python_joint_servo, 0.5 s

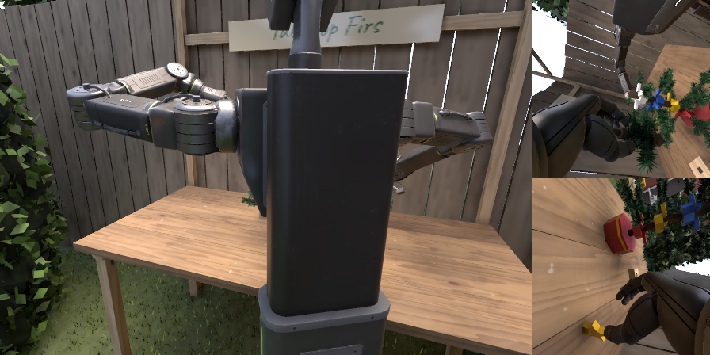R joints 69 77 -102 88 145 -36 -131, 483 -380 112, 50 0 -87, 1 100 0, 41, tips 13 12 104, 20 66 105, 6 66 105, -8 34 55, -18 33 51. L joints 99 60 -82 101 143 -63 -86, 482 139 453, 34 -44 -83, 43 86 -28, 20, tips 13 -23 104, 21 -56 105, 5 -54 105, -8 -35 49, -18 -35 43. Torso joints 710. Base. Camera -531 178 541, 94 -16 -29, -17 -99 0
right.servo_j([1.213, 1.343, -1.787, 1.534, 2.531, -0.620, -2.279])
right.gripper.move(0.041)
right.move_thumb(0.013, 0.012, 0.104)
right.move_index(0.020, 0.066, 0.105)
right.move_middle(0.006, 0.066, 0.105)
right.move_ring(-0.008, 0.034, 0.055)
right.move_little(-0.018, 0.033, 0.051)
left.servo_j([1.733, 1.052, -1.434, 1.764, 2.501, -1.108, -1.509])
left.gripper.move(0.020)
left.move_thumb(0.013, -0.023, 0.104)
left.move_index(0.021, -0.056, 0.105)
left.move_middle(0.005, -0.054, 0.105)
left.move_ring(-0.008, -0.035, 0.049)
left.move_little(-0.018, -0.035, 0.043)
torso.move(0.710)
base.move(0.000, 0.000, 0.000)

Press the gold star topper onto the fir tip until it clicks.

right.servo_j([1.154, 1.211, -1.744, 1.321, 2.611, -0.681, -2.367])
right.move_index(0.020, 0.065, 0.105)
right.move_middle(0.006, 0.065, 0.105)
right.move_little(-0.017, 0.033, 0.050)
left.servo_j([1.843, 0.883, -1.429, 1.910, 2.441, -0.917, -1.261])
left.gripper.move(0.005)
left.move_thumb(0.014, -0.029, 0.103)
left.move_index(0.020, -0.052, 0.104)
left.move_middle(0.005, -0.052, 0.104)
left.move_little(-0.018, -0.035, 0.044)
